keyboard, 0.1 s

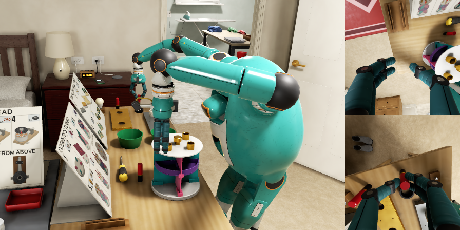R -188 652 1940, 0 100 0, 100 0 0, 8, tips 0 -12 144, 12 12 146, -12 14 146. L -17 424 843, -1 100 1, 1 -1 100, 29, tips 0 24 146, 12 -23 147, -12 -23 147. Base. Camera 1524, 1 37 93, 100 -3 0

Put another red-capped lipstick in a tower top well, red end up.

R> r18 s1 x8
